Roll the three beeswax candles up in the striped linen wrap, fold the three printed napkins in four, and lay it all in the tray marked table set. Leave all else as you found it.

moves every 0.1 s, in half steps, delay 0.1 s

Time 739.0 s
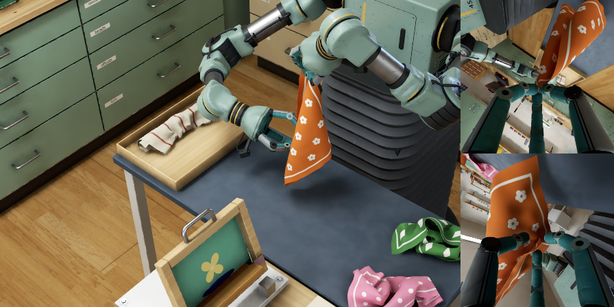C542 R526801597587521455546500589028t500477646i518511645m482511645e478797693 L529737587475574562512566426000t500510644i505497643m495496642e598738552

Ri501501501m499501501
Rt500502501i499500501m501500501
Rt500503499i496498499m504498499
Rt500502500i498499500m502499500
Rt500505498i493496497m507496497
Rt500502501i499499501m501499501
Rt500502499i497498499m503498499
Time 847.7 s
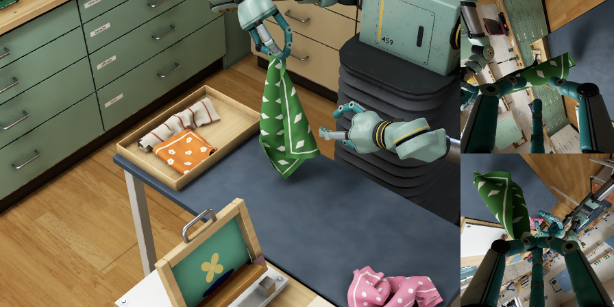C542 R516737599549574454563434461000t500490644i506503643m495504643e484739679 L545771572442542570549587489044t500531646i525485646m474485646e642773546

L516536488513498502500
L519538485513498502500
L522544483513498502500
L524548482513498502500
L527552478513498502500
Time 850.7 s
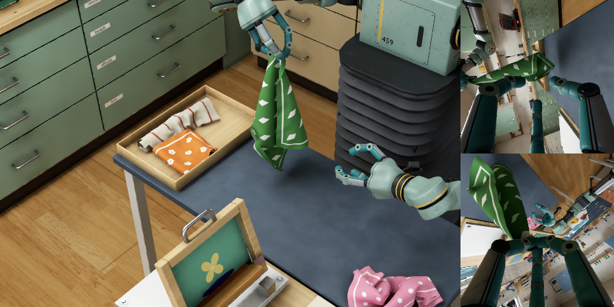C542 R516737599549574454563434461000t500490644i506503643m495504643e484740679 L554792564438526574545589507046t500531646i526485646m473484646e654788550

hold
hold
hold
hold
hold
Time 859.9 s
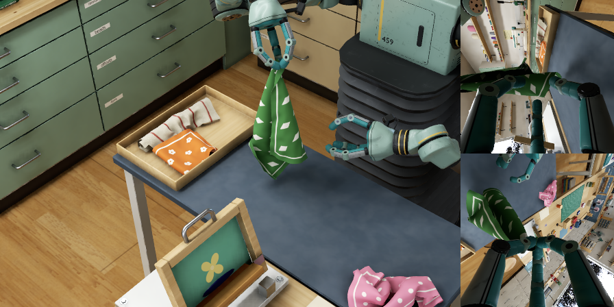C542 R514738590522574437491437423000t500490644i506503643m495504643e485743674 L548795590409521535535585541046t500531646i527485646m473484646e657825579

R504490503499472523500 L514496488495502503500e500504504
R505490504499468526500 L515496487493504504500e499504507
R505490504497468527500 L515494487492504502500e503500501
R505490504497468527500 L515494487492504502500e507494496
R505490504500468528500 L515496489492504502500e509492492
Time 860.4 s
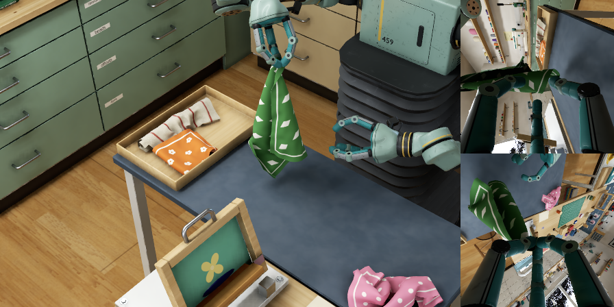C542 R515736590522577440514437424000t500490644i506503643m495504643e486739674 L550794587409520536534587537046t500531646i527485646m473484646e658826579

R505490504500468528500 L514496488495504503500
R505490504500466528500 L514496488495504503500
R505490504499466526500 L514496488495504503500
R505492504497468527500 L512496489493504504500
R505492504497468527500 L512496489493504504500
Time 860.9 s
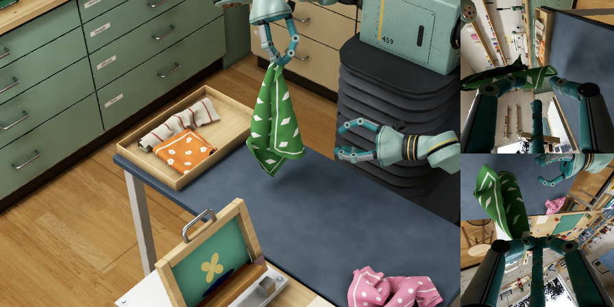C542 R515735591521580444542441431000t500490644i506503643m495504643e487733674 L553794585409521537533589532046t500531646i527485646m473484646e660824578

R505492504498468529500 L512496489493504504500
R503492505500468528500 L512496489494504501500
R505494504500468528500 L510496490494504501500
R505494504499468526500 L510494490494504501500
R505494504499468526500 L509494491493504504500
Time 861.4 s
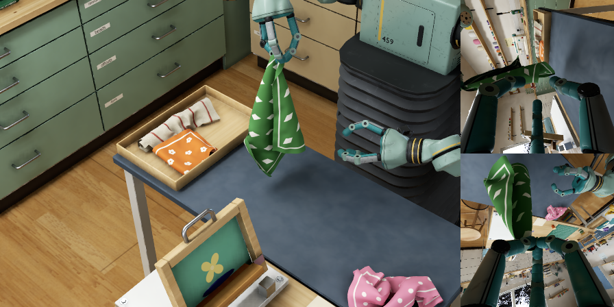C542 R516734591517583447567451444000t500490644i506503643m495504643e488728675 L555794582410521539533591527046t500531646i527485646m473484646e662822576

R503494505497466527500 L509494491493504504500
R504492507499466526500 L509496491493504504500
R504494507498464524500 L509496491495506503500
R506494506499464523500 L509496491495506503500
R506494506499462523500 L509494491495506503500
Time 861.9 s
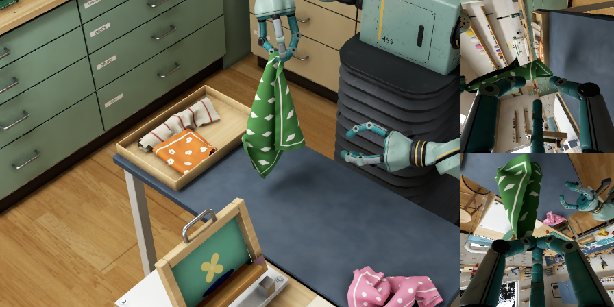C542 R516733592514585450586464463000t500490644i506503643m495504643e489724675 L557793580411521541531592522046t500531646i527485646m473484646e664821575

R505494504499462523500 L509494491493504504500
R506494506499462523500 L509496491493504504500
R506494506499462523500 L507496492493504504500
R504496507499462523500 L507496492495504503500e509484483
R504496507499462523500 L507496492495506503500e509482483
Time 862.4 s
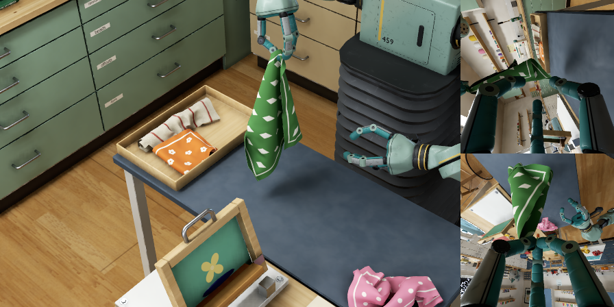C542 R517733593513587453597479488000t500490644i506504643m495504643e491721675 L558793578412520543530594517046t500531646i527485646m473484646e665819574

R504496507499462523500 L507496492494506501500e507484484
R506496506499462523500 L507496492493506504500
R506496506499462523500 L505494493493504504500
R506496506499462523500 L505494493493504504500
R506496506499462523500 L505496493495504503500
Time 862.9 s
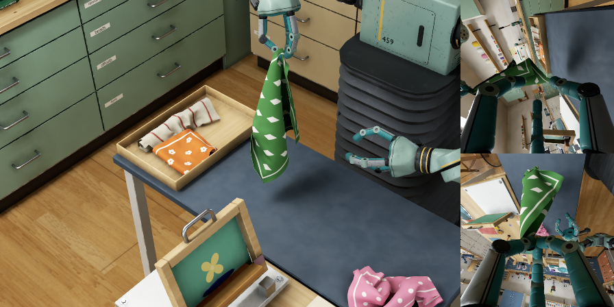C542 R518733593511589456599495514000t500490644i506504643m495504643e492717676 L560793576413520545528595512046t500531646i527485646m473484646e667817571

R506496506499462523500 L503496494494504501500
R506496506499462523500 L504496495495506503500
R507496508499462523500 L503496496493506504500
R505496509499462523500 L503496496493506504500
R504498507500462521500 L502496495
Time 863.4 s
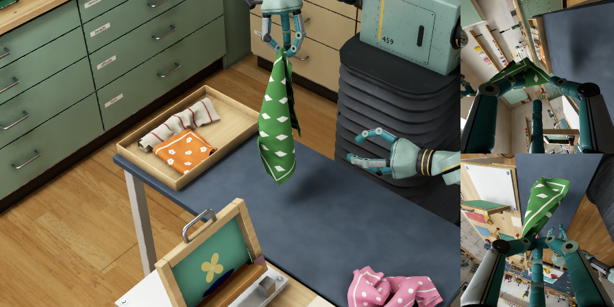C542 R519732594508590458591511540000t500490644i506504643m495504643e493714676 L560792574414520547527596507046t500531646i527485646m473484646e667815570

R504496507499462519500 L503494496495504503500
R504496507499462519500 L503494496
R504498507499460519500 L503494496495502503500
R504498507499460519500 L502496495495502503500
R504498507499460519500 L502496495495502503500
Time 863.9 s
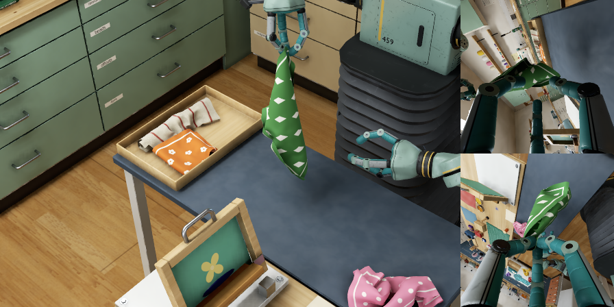C542 R519732595506591459575523562000t500490644i505504643m495504643e494712677 L561792573415520549525597503046t500531646i527485646m473484646e667814569

R504496507499460519500 L500496496497504502500
R504496507499460519500 L501496497497504502500
R504498507501460518500 L501496497497504502500
R506498506501460518500 L501496497495502503500
R506498506501460518500 L501494497495502503500
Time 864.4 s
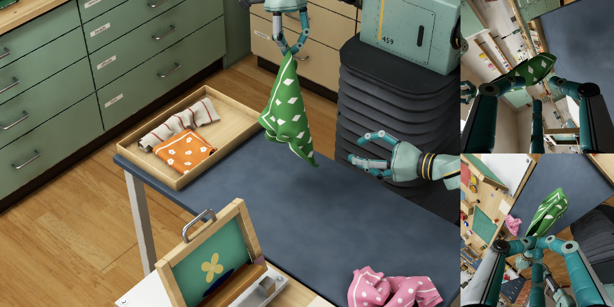C542 R520732596506592461551531580000t500490644i505504643m495504643e495710678 L561792571416520550524597500046t500531646i527485646m473484646e666813568

R506498506499460519500 L501494497495502503500
R504498507499462519500 L501494497495504503500
R504496507498462517500
R504496507498460517500 L499496498497504502500
R504498507499460519500 L500496500497502502500
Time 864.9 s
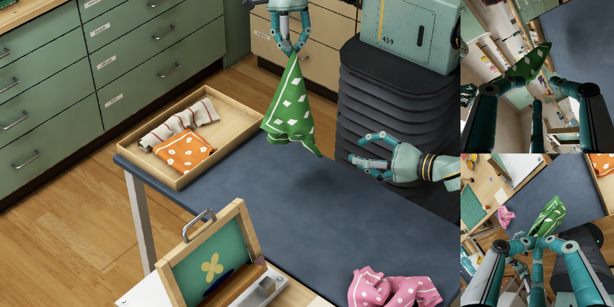C542 R521732596505592462523536590000t500490644i505504643m495504643e496709678 L561791570417521551522598496046t500531646i527485646m473484646e666813567

R504498507499460519500 L500496500497502502500
R504498507499460519500 L500496500495502503500
R504498507499460519500 L500496500497504502500
R504498507498460517500 L498496501
R504496507500460516500 L498494501498502501500
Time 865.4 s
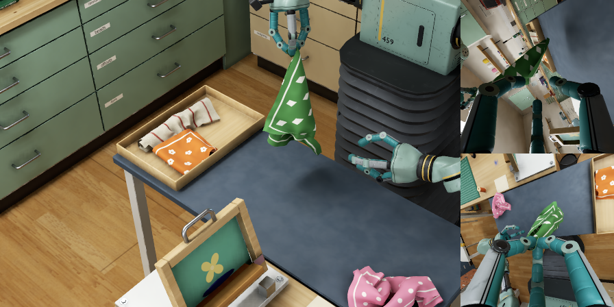C542 R521732597503593462493538592000t500490644i505504643m495504643e496707679 L561791570417521552520598493046t500531646i527485646m473484646e665812566

R504496507500460516500 L498494501497502502500
R503496505500460516500
R503498505498462517500 L498496501
R503498505498462517500 L498496501498502501500
R504498507498462517500
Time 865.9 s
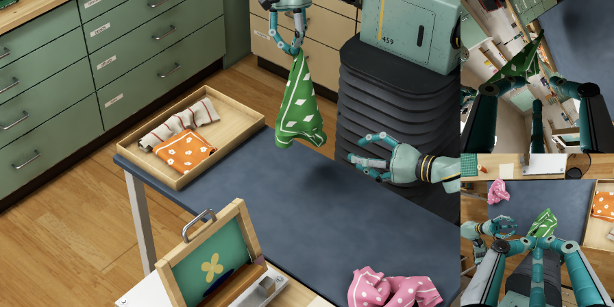C542 R522732598503593463463536586000t500490644i505504643m495504643e497706680 L560790569418521553519598492046t500531646i527485646m473484646e664811566

R504498507500460516500 L500496500498502501500
R503498505500460516500 L500496500498502501500
R503498505498460517500 L500494500
R503498505498460517500 L498494501498502501500
R503498505498460517500
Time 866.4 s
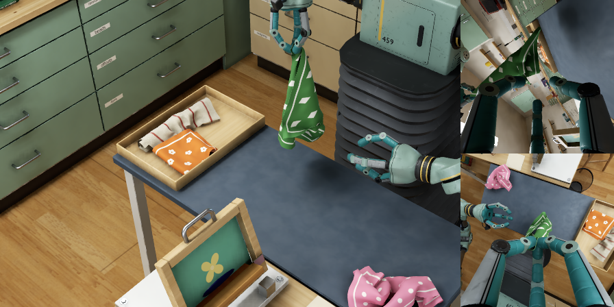C542 R522732598502593463438530572000t500490644i505504643m495504643e497705680 L560790569418521554518598491046t500531646i527485646m473484646e664811565

R503498505500460516500 L499496503497502502500
R503498505500460516500m513492491 L499496503
R503498505500460516500
R503496505498460517500 L501494502498502501500
R503496505497462515500
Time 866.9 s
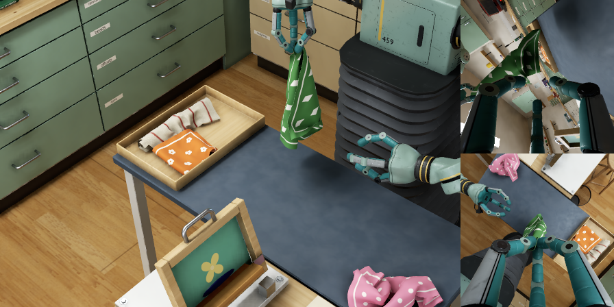C542 R523732599502593463417522551000t500490644i505504643m495504643e497704681 L560790569419521554518598489046t500531646i527485646m473484646e663810565

R503496505499474510500
hold
R500498504499494503500
hold
hold
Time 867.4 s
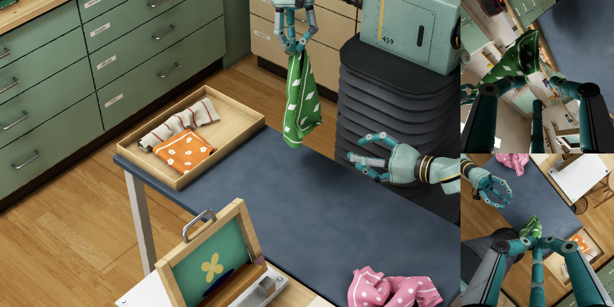C542 R523732599502593463408517536000t500490644i505504643m495504643e497704682 L560789569419521555517598488046t500531646i527485646m473484646e663810564

R501498502500500500500
hold
hold
hold
hold
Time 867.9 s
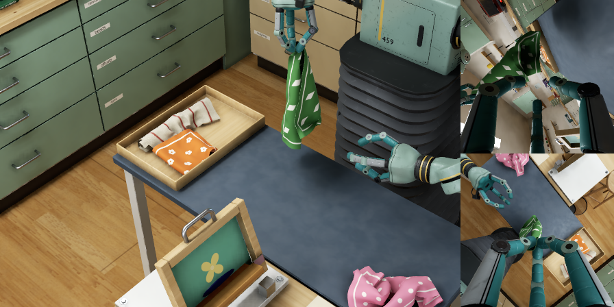C542 R523732599502593462408516535000t500490644i505504643m495504643e497704682 L560789569419521555517598488046t500531646i527485646m473484646e663810564

hold
hold
hold
hold
hold
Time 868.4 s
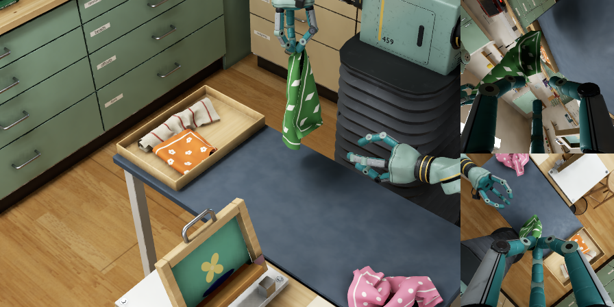C542 R523732599502593462408516535000t500490644i505504643m495504643e497704681 L560789569419521555517598488046t500531646i527485646m473484646e663810564

hold
hold
hold
hold
hold
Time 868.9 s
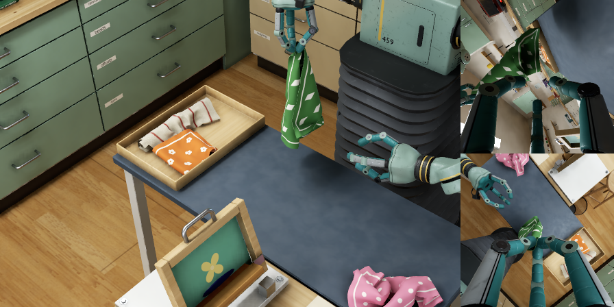C542 R523732599502593462408516535000t500490644i505504643m495504643e497704681 L560789569419521555517598488046t500531646i527485646m473484646e663810564

hold
L476486498501508502500t500498500i499501500m502501500
L449474492503514505500t500496499i495503499m505503499
L431466491506520506500t500498500i499501500m502501500
L427466493506522506500t500495499i493504498m507504498
L430468498505524504500t500501501i501499501m499499501
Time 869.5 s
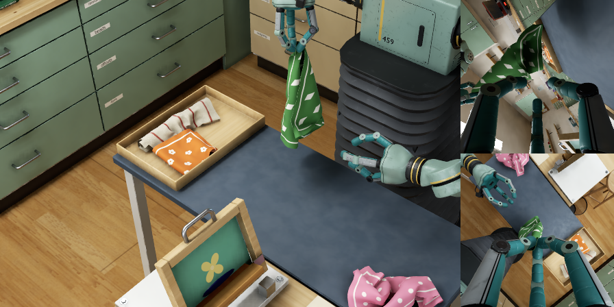C542 R523732599502593462408516536000t500490644i505504643m495504643e497704681 L554787568422518560514598489040t500528646i524486646m476486646e655808562

L436472504503524505500
R503496505 L444478511503522505500m497498501
L450484517505522504500t500501500i501499500m499500500
L456490524505520504500t500499500
L459494530505516504500
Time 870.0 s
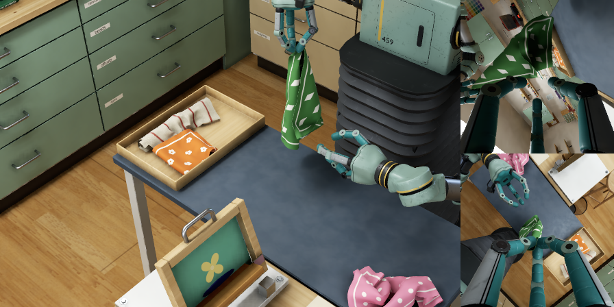C542 R523732599502593462408516535000t500490644i505504643m495504643e497704682 L542782568433514573509599490041t500529647i524486647m475486647e637802558

L464496534502514503500
L465498536502512503500
L466500537502514503500
L467500535504512503500
L476498527
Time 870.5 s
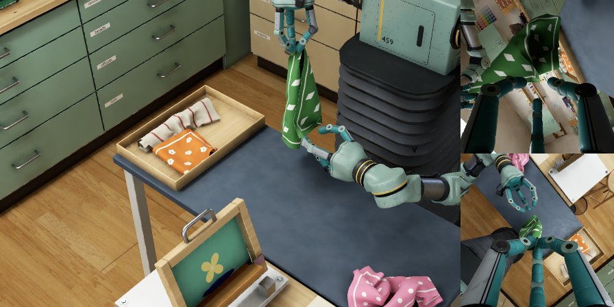C542 R523732599502593462408516535000t500490644i505504643m495504643e497704682 L534782574441510580506599492040t500528647i524486646m475486647e627800559

hold
hold
hold
hold
hold
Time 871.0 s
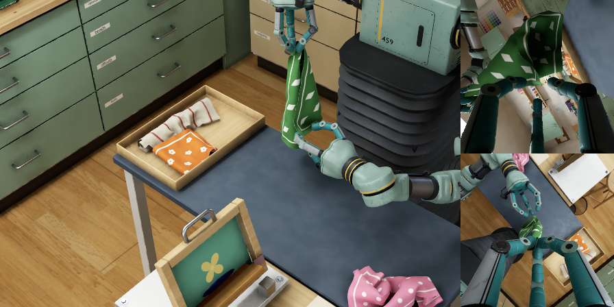C542 R523732599502593462408516535000t500490644i505504643m495504643e497704682 L531782577443509582505600493040t500528647i524486646m475486647e623799560

hold
hold
hold
hold
hold
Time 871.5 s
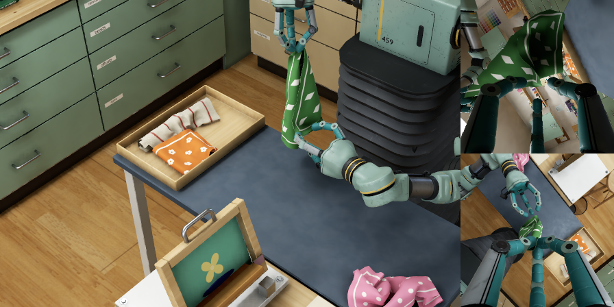C542 R523732599502593462408516535000t500490644i505504643m495504643e497704682 L531782577443509582505600493040t500528647i524486646m475486647e623799560

hold
L500498504t500499500m501500500
L496498509t500497499i497502499m503501499
L489498518500502500500t500493498i492505497m509505497
L486500524t500498499i498502499m503502499
L482500526t500494498i494504498m507504498e477506513
L483500528t500503501i503498502m496498502e478508514
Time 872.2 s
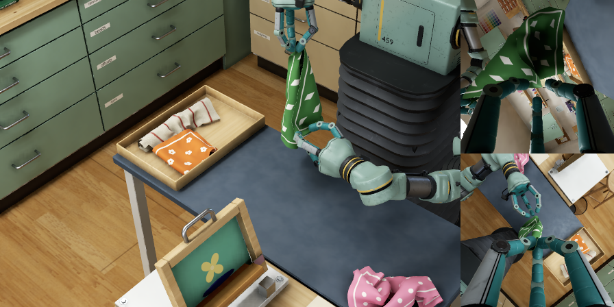C542 R523732599502593462408516535000t500490644i505504643m495504643e497704682 L529782579444509582505600493029t500523645i519489645m481489645e622800561

L484500525m496498502e480508513
L490498519
hold
hold
hold
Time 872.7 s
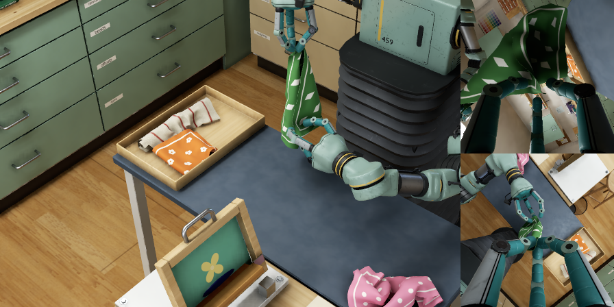C542 R523732599502593462408516535000t500490644i505504643m495504643e497704682 L526782583444509582505600493035t500525646i522487646m478487647e619801563

hold
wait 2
Lt500498500i497501499m503502499
Lt500493498i491505497m509505497
Lt500498500i497502499m504502499
Lt500493497i491506496m510505496
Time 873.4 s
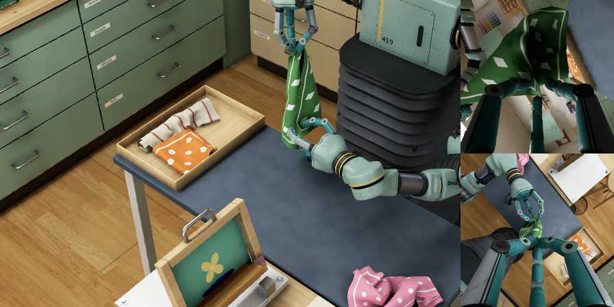C542 R523732599502593462408516535000t500490644i505504643m495504643e497704682 L526782583444509582505600493026t500522645i518489645m482490645e619801563

Lt500501501i501500501m499499501
Lt500495498i495503498m505503498
Lt500502501i502499501m498499501
Lt500495499i494503498m506504498
Lt500504502i504498502m496498502
Lt500498499i497501499m503502499
Lt500501502i504498503m496497503
Lt500497499i497501499m503502499
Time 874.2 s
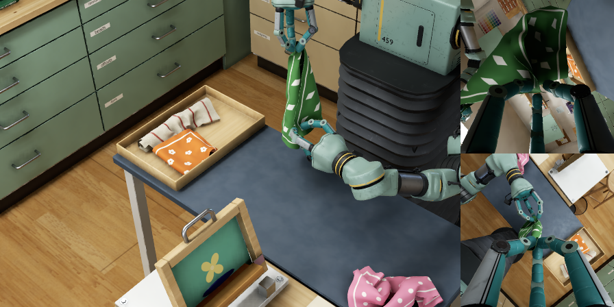C542 R523732599502593462408516535000t500490644i505504643m495504643e497704682 L526782583444509582505600493017t500518645i514492644m487492645e619801563

Lt500493497i491505496m509505496
Lt500501501i502499501m497499501
Lt500501501i502499501m498499501
Lt500496499i496502498m504502498
Lt500488494i486508492m515508492
Lt500488494i485509491m516509491
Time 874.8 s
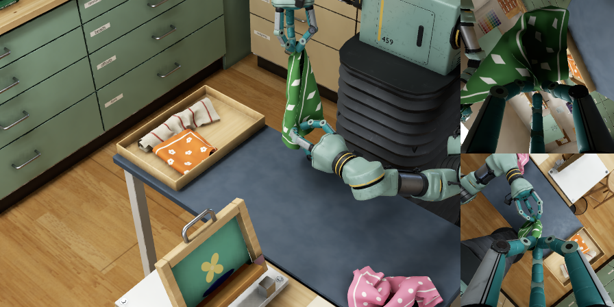C542 R523732599502593462408516535000t500490644i505504643m495504643e497704682 L526782583444509582505600493014t500516645i512493644m488493644e619801563

Lt500491496i489507494
Lt500491496m510506494
hold
Lt500490495i490507493
Lm511507493
